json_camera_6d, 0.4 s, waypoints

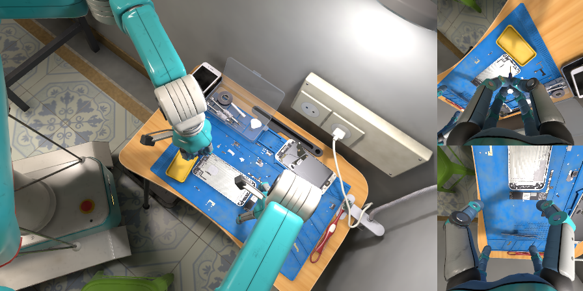R 109 159 700, -5 36 93, 99 -13 10, 110, tips 0 -62 123, 62 0 123, 0 62 123, -62 0 123. L -49 8 711, 6 39 92, -87 -43 24, 4, tips 0 8 123, 8 0 123, 0 -9 123, -10 0 123. Base. Camera 785, 5 -36 -93
{"right": {"position": [0.109, 0.159, 0.700], "rotation": [-0.161, -0.924, 0.347, 0.986, -0.132, 0.105], "gripper": 0.110, "thumb": [0.000, -0.062, 0.123], "index": [0.062, 0.000, 0.123], "middle": [0.000, 0.062, 0.123], "ring": [-0.062, 0.000, 0.123]}, "left": {"position": [-0.049, 0.008, 0.711], "rotation": [-0.490, 0.815, -0.310, -0.870, -0.431, 0.240], "gripper": 0.004, "thumb": [0.000, 0.008, 0.123], "index": [0.008, 0.000, 0.123], "middle": [0.000, -0.009, 0.123], "ring": [-0.010, 0.000, 0.123]}, "base": [0.000, 0.000, 0.000]}

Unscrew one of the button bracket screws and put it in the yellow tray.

{"right": {"position": [0.108, 0.159, 0.700], "rotation": [-0.161, -0.924, 0.347, 0.986, -0.132, 0.105], "gripper": 0.110, "thumb": [0.000, -0.062, 0.123], "index": [0.062, 0.000, 0.123], "middle": [0.000, 0.061, 0.123], "ring": [-0.062, 0.000, 0.123]}, "left": {"position": [-0.049, 0.011, 0.717], "rotation": [-0.587, 0.760, -0.279, -0.807, -0.521, 0.278], "gripper": 0.000, "thumb": [0.000, 0.000, 0.118], "index": [-0.003, 0.002, 0.116], "middle": [0.001, 0.003, 0.116], "ring": [0.002, 0.002, 0.117]}, "base": [0.000, 0.000, 0.000]}
